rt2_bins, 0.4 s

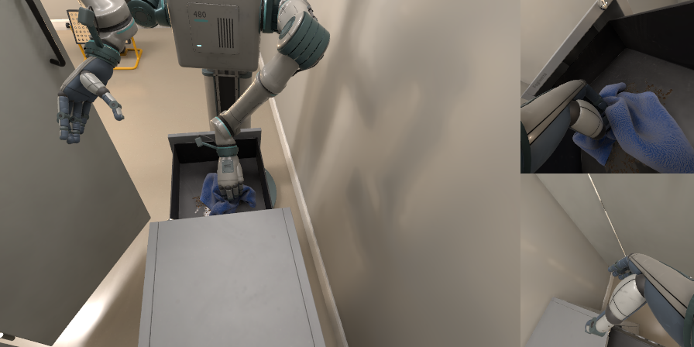R 551 -179 1030, 76 42 -50, 28 -90 -32, 93, tips 15 -10 122, 21 103 119, 4 105 123, -13 105 119, -28 101 98. L 441 57 656, 6 6 -100, -99 -13 -6, 0, tips 15 -47 118, 18 -62 122, 3 -57 122, -12 -54 119, -27 -56 107. Camera 956 150 1419, -62 1 -78, -4 100 5

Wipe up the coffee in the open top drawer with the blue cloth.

0 128 128 128 128 128 128 0 128 128 128 128 128 128 128 128 128 128 128 128 128 128 128 124 63 128 127 133 128 254 128 128 128 128 128 128 128 128 128 128 128 128 128 128 128
